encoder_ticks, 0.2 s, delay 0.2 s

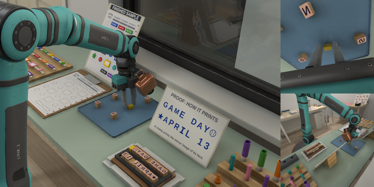R joints -2 6 113 -8 64 122, 660 -4 770, -6 -13 -99, 90 -44 0, 28. Camera -314 -647 1536, 72 44 -53, 53 -85 2
2022,2120,3337,1957,2779,3438,28

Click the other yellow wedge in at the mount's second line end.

2023,2121,3338,1957,2778,3437,0
